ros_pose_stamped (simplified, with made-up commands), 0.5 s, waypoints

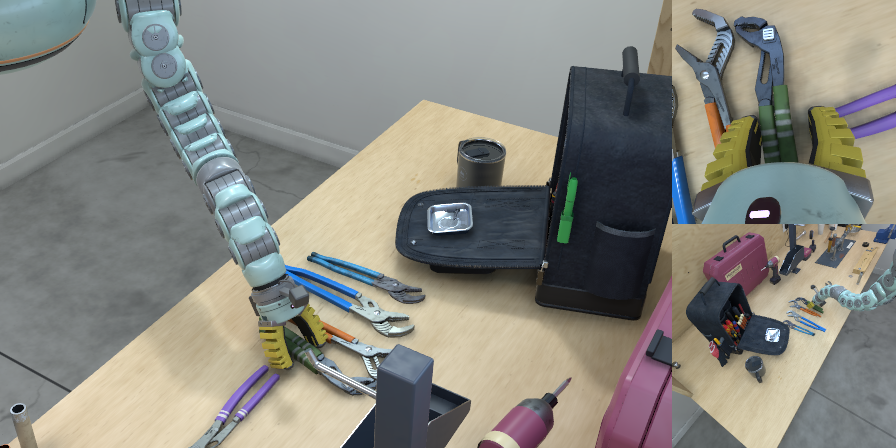R 414 -400 16, 29 -44 -85, -84 -55 0, 51. Camera 241 -1418 989, 18 80 -58, 98 -22 0
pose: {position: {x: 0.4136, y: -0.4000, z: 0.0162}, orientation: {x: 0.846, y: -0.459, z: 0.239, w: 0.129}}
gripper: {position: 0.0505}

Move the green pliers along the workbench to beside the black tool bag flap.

pose: {position: {x: 0.4143, y: -0.4002, z: 0.0156}, orientation: {x: 0.846, y: -0.459, z: 0.238, w: 0.129}}
gripper: {position: 0.0067}
